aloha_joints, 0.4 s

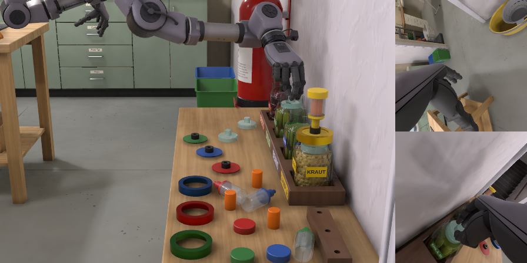R joints 22 24 60 -25 -84 92, 475 -614 136, -2 -17 -99, -14 -97 17, 14, tips 15 33 123, 22 62 125, 5 63 125, -12 43 56, -28 40 51. L joints -16 15 124 -20 -101 -1, 274 436 180, -48 48 -73, -87 -29 39, 96, tips 15 12 123, 26 -105 124, 5 -106 125, -16 -106 122, -40 -102 103. Torso joints 738. Base. Camera -376 -1706 507, 44 84 -33, 88 -47 0
[-0.277, 0.265, 2.172, -0.352, -1.768, -0.019, 1.00, 0.015, 0.012, 0.123, 0.026, -0.105, 0.124, 0.005, -0.106, 0.125, -0.016, -0.106, 0.122, -0.040, -0.102, 0.103, 0.388, 0.416, 1.051, -0.437, -1.463, 1.600, 0.15, 0.015, 0.033, 0.123, 0.022, 0.062, 0.125, 0.005, 0.063, 0.125, -0.012, 0.043, 0.056, -0.028, 0.040, 0.051, 0.738, 0.000, 0.000, 0.000]

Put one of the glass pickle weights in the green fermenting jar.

[-0.277, 0.265, 2.173, -0.352, -1.768, -0.019, 1.00, 0.015, 0.012, 0.123, 0.026, -0.105, 0.124, 0.005, -0.106, 0.125, -0.016, -0.106, 0.122, -0.040, -0.102, 0.103, 0.315, 0.330, 1.285, -0.532, -1.647, 1.595, 0.40, 0.015, 0.020, 0.124, 0.023, 0.072, 0.126, 0.005, 0.073, 0.126, -0.012, 0.040, 0.065, -0.028, 0.039, 0.057, 0.738, 0.000, 0.000, 0.000]
